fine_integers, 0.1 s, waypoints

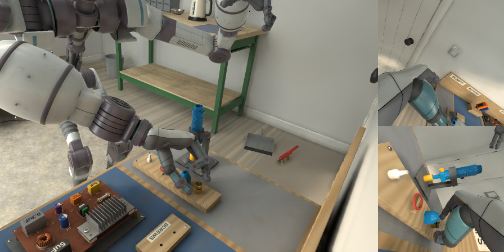R 876 -42 51, 74 10 -67, 2 98 17, 20, tips 21 29 153, 23 87 154, 8 54 93. L 667 300 401, 36 -84 -40, -83 -48 27, 119, tips 21 14 152, 30 -130 154, 6 -130 154. Camera 1217 -395 488, -64 58 -50, 64 77 8
87648,-4155,5086,1107,23088,1904,2042,2143,2941,15322,2256,8652,15444,836,5394,9278,66724,30032,40090,19524,-9078,10404,11900,2137,1351,15194,2992,-12956,15361,577,-13007,15449

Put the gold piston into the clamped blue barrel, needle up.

87693,-4130,4690,1182,23132,1956,2260,2157,2440,15338,2104,8986,15460,830,5499,9301,66684,30052,40116,19517,-9082,10410,11900,2135,1351,15194,2993,-12956,15361,577,-13007,15449
